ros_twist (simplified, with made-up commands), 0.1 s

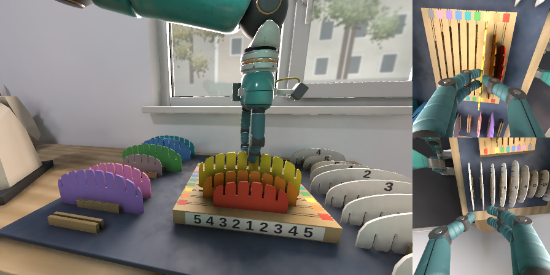R 398 -304 265, 7 1 -100, 100 1 7, 19, tips 0 -19 145, 12 18 147, -12 18 147. L 479 -12 128, 6 0 -100, -100 -6 -6, 0, tips 0 8 145, 12 -7 147, -12 -8 146. Base. Head 12 12. Camera 189 19 219, 96 20 -21, 21 -98 0

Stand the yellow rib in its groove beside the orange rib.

right_twist: {linear: {x: 0.000, y: 0.000, z: 0.000}, angular: {x: 0.00, y: 0.00, z: 0.00}}
right_gripper: {position: 0.020}
right_thumb: {thumb_x: 0.000, thumb_y: 0.000, thumb_z: 0.000}
right_index: {index_x: 0.000, index_y: 0.000, index_z: 0.000}
right_middle: {middle_x: 0.000, middle_y: 0.000, middle_z: 0.000}
left_twist: {linear: {x: 0.001, y: 0.003, z: -0.010}, angular: {x: 0.10, y: -0.07, z: 0.09}}
left_gripper: {position: 0.000}
left_thumb: {thumb_x: 0.000, thumb_y: 0.000, thumb_z: 0.000}
left_index: {index_x: 0.000, index_y: 0.000, index_z: 0.000}
left_middle: {middle_x: 0.000, middle_y: 0.000, middle_z: 0.000}
cmd_vel: {linear: {x: 0.000, y: 0.000}, angular: {z: 0.00}}
head: {pan: 0.00, tilt: 0.00}
